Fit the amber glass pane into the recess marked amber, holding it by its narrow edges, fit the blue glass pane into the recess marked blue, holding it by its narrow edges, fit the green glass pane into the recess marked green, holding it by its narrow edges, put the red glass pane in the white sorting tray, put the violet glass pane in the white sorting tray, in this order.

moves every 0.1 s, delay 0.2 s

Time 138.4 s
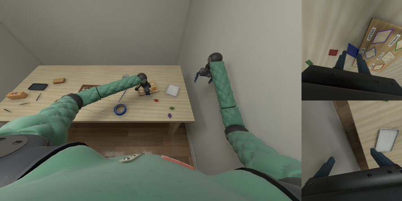C555 R608656410500600500401500513110e623647293 L492695414526597505482500598033e377625335

L501499517500518500500
L500499517500518500500
L501500518500518500500
L501502517500518500500
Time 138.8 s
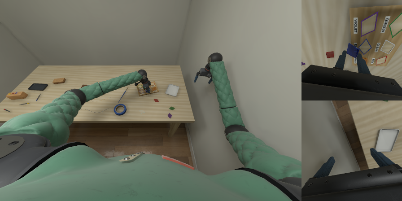C555 R608656410500600500401500513110e623647293 L493695421526597499506500600033e382622341

L500503516501516500500
L500505512501512500500
L500504506500507500500
L499502501
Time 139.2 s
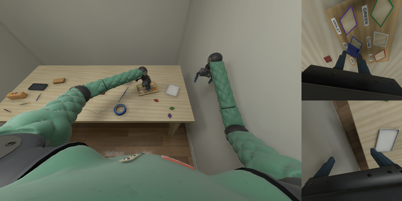C555 R608656410500600500401500513110e623647292 L493697427525596493529500596033e388620345

hold
hold
hold
hold
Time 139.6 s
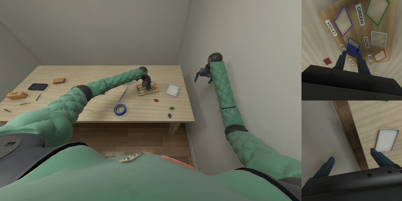C555 R608656410500600500401500513110e623647292 L493698428525596492531500595033e389620346

L500499499
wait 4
L499503500
L499507500
L499509500
L499508499
